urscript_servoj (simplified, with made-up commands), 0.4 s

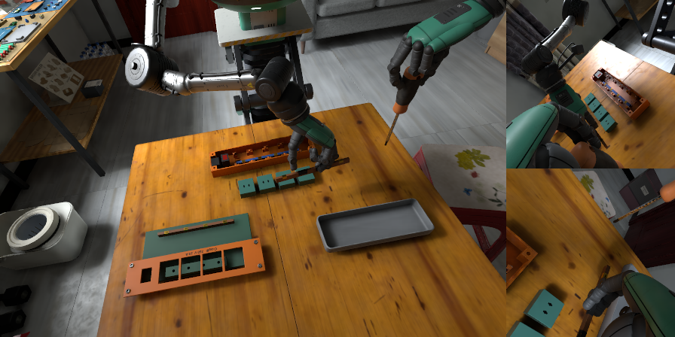R joints 50 21 -57 97 49 -75 -38, 482 18 772, 24 -21 -95, 2 98 -21, 46, tips 15 16 125, 23 77 126, 6 77 125, -10 40 66, -21 39 59. L joints 120 71 -116 106 132 -65 -75, 440 224 928, 4 -4 -100, 12 99 -3, 24, tips 14 -27 124, 23 -65 125, 6 -67 126, -10 -43 56, -21 -38 54. Torso joints 218. Base. Camera 856 -111 1237, -64 1 -77, 13 99 -10
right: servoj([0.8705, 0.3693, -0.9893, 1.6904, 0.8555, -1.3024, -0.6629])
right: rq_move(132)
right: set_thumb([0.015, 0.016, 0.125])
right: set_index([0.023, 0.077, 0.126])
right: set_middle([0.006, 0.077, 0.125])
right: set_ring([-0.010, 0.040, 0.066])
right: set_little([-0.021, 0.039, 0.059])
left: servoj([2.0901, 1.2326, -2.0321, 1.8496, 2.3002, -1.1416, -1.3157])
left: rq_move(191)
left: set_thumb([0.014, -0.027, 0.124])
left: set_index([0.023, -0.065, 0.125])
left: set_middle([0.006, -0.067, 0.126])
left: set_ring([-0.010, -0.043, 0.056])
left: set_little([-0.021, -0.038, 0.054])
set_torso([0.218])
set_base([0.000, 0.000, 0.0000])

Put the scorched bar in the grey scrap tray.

right: servoj([0.9720, 0.1787, -1.0238, 1.3986, 0.7380, -1.1498, -0.7223])
right: set_index([0.023, 0.078, 0.125])
right: set_middle([0.007, 0.077, 0.125])
right: set_ring([-0.011, 0.040, 0.066])
right: set_little([-0.022, 0.040, 0.059])
left: servoj([2.0900, 1.2330, -2.0318, 1.8495, 2.3012, -1.1420, -1.3163])
left: rq_move(230)
left: set_thumb([0.017, -0.054, 0.115])
left: set_index([0.022, -0.054, 0.121])
left: set_middle([0.006, -0.052, 0.120])
left: set_ring([-0.011, -0.043, 0.055])
left: set_little([-0.020, -0.038, 0.054])
